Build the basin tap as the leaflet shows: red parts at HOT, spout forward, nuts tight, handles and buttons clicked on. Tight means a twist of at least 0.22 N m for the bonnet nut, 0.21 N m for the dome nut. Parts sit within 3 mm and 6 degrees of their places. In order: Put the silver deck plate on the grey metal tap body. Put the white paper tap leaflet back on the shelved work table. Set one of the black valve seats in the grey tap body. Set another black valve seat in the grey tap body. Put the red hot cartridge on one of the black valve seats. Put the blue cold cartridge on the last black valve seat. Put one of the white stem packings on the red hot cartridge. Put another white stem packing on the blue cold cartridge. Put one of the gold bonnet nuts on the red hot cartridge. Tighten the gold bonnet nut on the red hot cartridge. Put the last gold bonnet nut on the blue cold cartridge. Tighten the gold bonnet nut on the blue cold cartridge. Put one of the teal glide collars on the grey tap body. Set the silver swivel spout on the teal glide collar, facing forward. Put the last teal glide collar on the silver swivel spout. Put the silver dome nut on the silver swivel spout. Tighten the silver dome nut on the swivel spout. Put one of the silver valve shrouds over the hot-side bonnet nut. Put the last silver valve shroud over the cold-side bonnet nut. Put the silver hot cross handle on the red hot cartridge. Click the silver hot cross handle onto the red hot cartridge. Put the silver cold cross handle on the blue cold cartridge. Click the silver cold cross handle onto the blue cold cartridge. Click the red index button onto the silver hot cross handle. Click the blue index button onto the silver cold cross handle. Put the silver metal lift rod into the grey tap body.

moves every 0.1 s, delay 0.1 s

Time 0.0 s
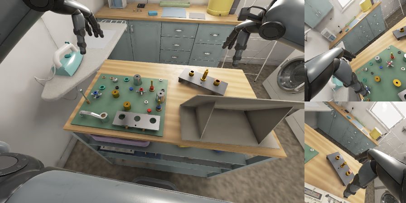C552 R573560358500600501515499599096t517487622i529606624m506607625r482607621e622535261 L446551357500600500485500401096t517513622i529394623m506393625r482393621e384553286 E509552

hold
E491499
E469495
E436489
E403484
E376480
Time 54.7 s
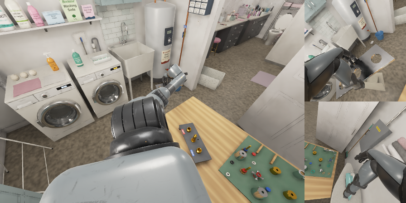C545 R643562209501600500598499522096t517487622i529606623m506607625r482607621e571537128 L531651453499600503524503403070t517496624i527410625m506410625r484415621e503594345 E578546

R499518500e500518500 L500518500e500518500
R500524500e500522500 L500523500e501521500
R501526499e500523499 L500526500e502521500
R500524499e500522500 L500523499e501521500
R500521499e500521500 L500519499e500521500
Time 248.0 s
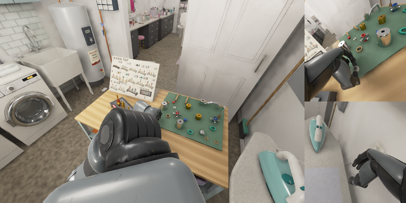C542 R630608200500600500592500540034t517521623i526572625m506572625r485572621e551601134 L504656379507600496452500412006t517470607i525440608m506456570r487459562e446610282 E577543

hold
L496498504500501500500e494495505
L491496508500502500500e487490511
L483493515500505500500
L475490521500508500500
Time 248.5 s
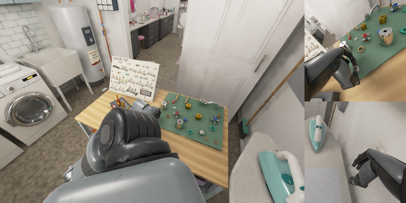C542 R630608201500600500592500540034t517521623i526572625m506572625r485572621e550601134 L502655381507600496450499413006t517470607i525440608m506456569r487459562e444608285 E577543

L467486527500511500500
L461483532499513500500
L459480534499514500500i500503499r500499499
L458479533500514500500t501497499m500500499
L458479531500515500500m500500498r500499498
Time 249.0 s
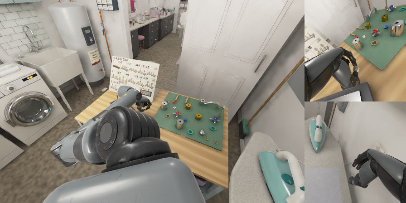C542 R630608200500600500592500540034t517521623i526572625m506572625r485572621e551601134 L483647397504600493432498427005t517470607i525440608m506456569r487459561e432595299 E577543

L458479530500515499500t501496499i500504499
L457478528500515499500m500499498r500500498
L456478525500516500500m500499498
L454477520500516500500r500500498
L453477516500516500500
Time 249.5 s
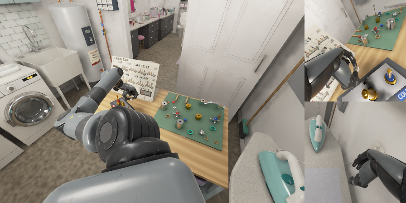C542 R630608200500600500592500540034t517521623i526572625m506572625r485572621e551601134 L459635412501600492414497450005t517470607i525440609m506455566r487458559e432584316 E577543

L455477513500516501500
L459480511500514501500
L468492508500510501500
L478505505500506501500
L489512502
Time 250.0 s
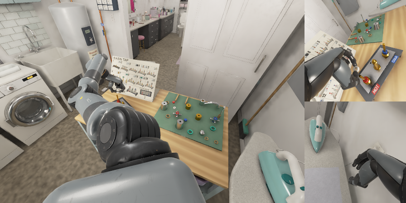C542 R630608200500600500592500540034t517521623i526572625m506572625r485572621e551601134 L438627418499600491404497472005t517470607i525440609m506455566r487458558e439572334 E577543

L496512500
L499507499t501498499i500502499m500501501r500500501
Lm500501502r500500502
hold
Lm500500502r500500502
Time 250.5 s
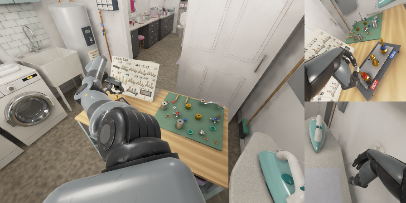C542 R630608200500600500592500540034t517521623i526572625m506572625r485572621e551601134 L436630418498600491404496473005t517470607i525440609m506456567r487458559e443571338 E577543

L499501500
L499503501500500499500
L499503501500500498500
L499502500
hold
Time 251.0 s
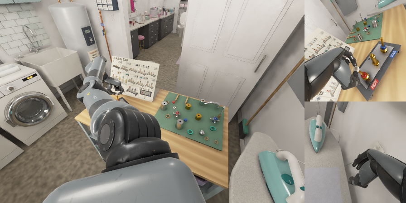C542 R630608200500600500592500540034t517521623i526572625m506572625r485572621e551601134 L435632418500600491404497473005t517470607i525440609m506456568r487458561e444571339 E577543

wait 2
L499503500
L498506501
L499511501
L500515500501500500500
L501518499e518501511
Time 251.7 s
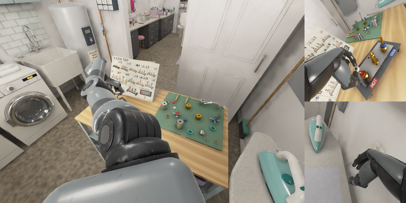C542 R630608200500600500592500540034t517521623i526572625m506572625r485572621e551601134 L435634418500600491404497473005t517470607i525440609m506456568r487458561e448570342 E577543

L501512498e517498513
L502504499e507498507
Le500500502
L499499499500500500500
hold
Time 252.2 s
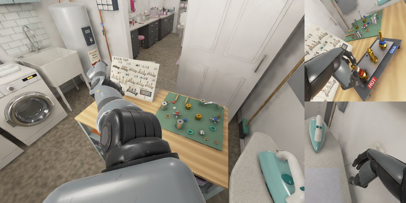C542 R630608200500600500592500540034t517521623i526572625m506572625r485572621e550601134 L435640418500600492404498473005t517470607i525440609m506456568r487458561e453570345 E577543

L500500500
hold
hold
L501500500
hold
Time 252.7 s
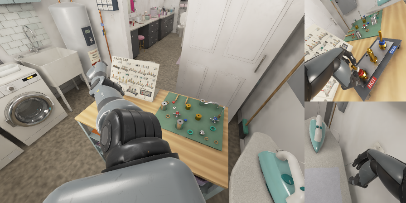C542 R630608200500600500592500540034t517521623i526572625m506572625r485572621e550601134 L435640418500600492404498473005t517470607i525440609m506456568r487458561e453570345 E577543

hold
hold
L498495502e491503492
L499490501e480504486
L499488499e482502485
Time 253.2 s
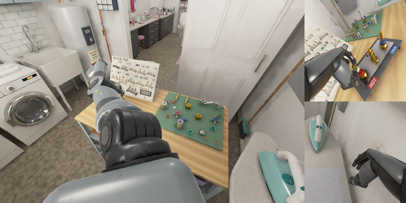C542 R630607200500600500592500540034t517521623i526572625m506572625r485572621e550600134 L435637418500600492404497473005t517470607i525440609m506456568r487458561e452570345 E577543

L499487499e487498490
L499487499e489499492
L500485500e491498493
L500486500
L500486500
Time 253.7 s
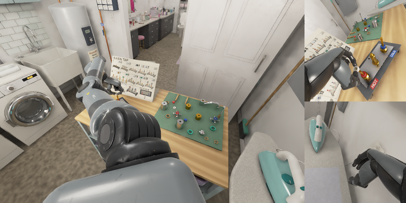C542 R630608200500600500592500540034t517521623i526572625m506572625r485572621e551601134 L435631418500600492404498473005t517470607i525440609m506456568r487458561e444570339 E577543

L500488500
L500490500
L500494500
L500498500
hold
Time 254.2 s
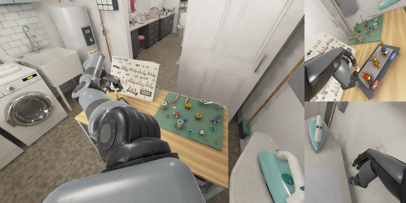C542 R630608200500600500592500540034t517521623i526572625m506572625r485572621e551601134 L435626418500600492404498473005t517470607i525440609m506456568r487458561e442569338 E577543

hold
hold
hold
L500499499
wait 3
L500506500
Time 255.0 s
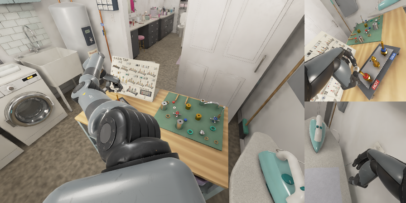C542 R630608200500600500592500540034t517521623i526572625m506572625r485572621e551601134 L435626418500600492404498473005t517470607i525440609m506456568r487458561e441569337 E577543

L501512500499499499500
L502514501
L501512501
L501507500
hold
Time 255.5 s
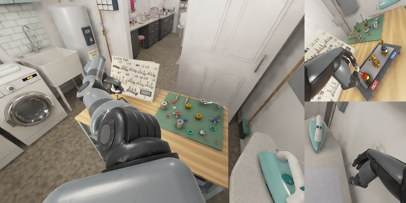C542 R630608200500600500592500540034t517521623i526572625m506572625r485572621e551601134 L435631418501600491404499472005t517470607i525440609m506456568r487458561e445570340 E577543

hold
L499500500
hold
hold
L501500500499501500500
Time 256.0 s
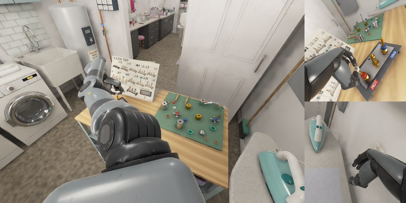C542 R630608200500600500592500540034t517521623i526572625m506572625r485572621e551601134 L435632418501600491404499472005t517470607i525440609m506456568r487458561e445570340 E577543

L501501500
hold
hold
hold
L499502500
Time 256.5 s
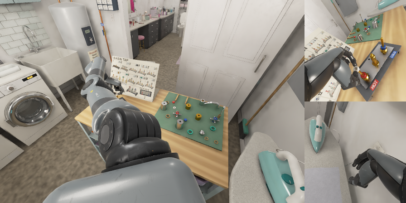C542 R630608200500600500592500540034t517521623i526572625m506572625r485572621e551601134 L435632418501599490404498473005t517470607i525440609m506456568r487458561e447569342 E577543

L498505500501500500500
L499510500e520495514
L501511499e522494517
L503507499e512497508
L500502499500500500500e503500502
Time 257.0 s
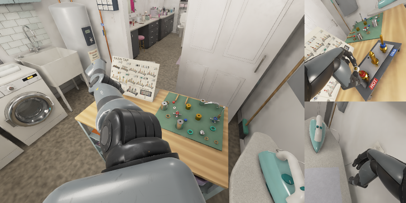C542 R630608200500600500592500540034t517521623i526572625m506572625r485572621e551601134 L435636418502600491404499473005t517470607i525440609m506456568r487458561e454568347 E577543

hold
hold
L500495501e487508492
L500490501e477514482
L499488499e479510483
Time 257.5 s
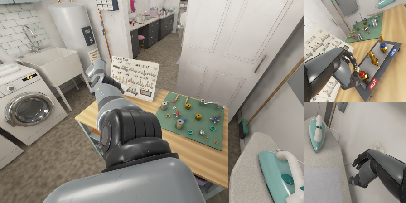C542 R630608200500600500592500540034t517521623i526572625m506572625r485572621e551601134 L435635418502600491404499473005t517470607i525440609m506456568r487458561e453569346 E577543

L499488499
L500493499
hold
L500500500
hold
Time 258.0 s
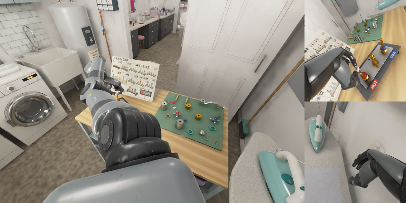C542 R630608201500600500592500540034t517521623i526572625m506572625r485572621e551601134 L435631418502600491404499472005t517470607i525440609m506456568r487458561e446572340 E577543

hold
hold
L501501500
L501502501500500501500
hold
